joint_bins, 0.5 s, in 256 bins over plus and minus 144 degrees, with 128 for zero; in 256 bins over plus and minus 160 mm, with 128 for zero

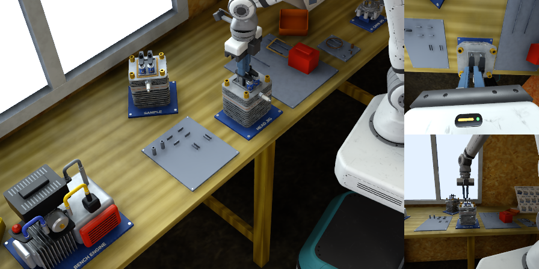R joints -23 11 110 0 60 27, 475 174 188, 0 0 -100, -8 -100 0, 9. Torso joints 464. Base. Camera -150 1203 1247, 41 -53 -74, -83 -56 -6

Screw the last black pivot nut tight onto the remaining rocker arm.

128 128 128 128 128 180 15 128 128 128 128
